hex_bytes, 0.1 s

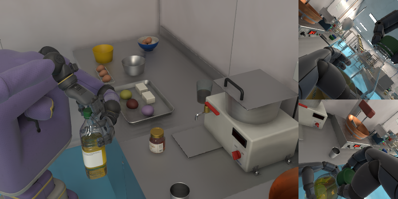R -219 633 890, 1 100 0, 88 0 -48, 26, tips 15 13 105, 26 54 107, 7 54 107. L -221 729 887, -67 0 -75, -75 1 67, 77, tips 17 12 103, 26 -81 108, 7 -81 108. Camera 978, -2 55 84, 100 4 0

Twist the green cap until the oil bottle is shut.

800800800800800800DD38087D781780082180C8008008008008008008008008003D9800800800800800800800800800
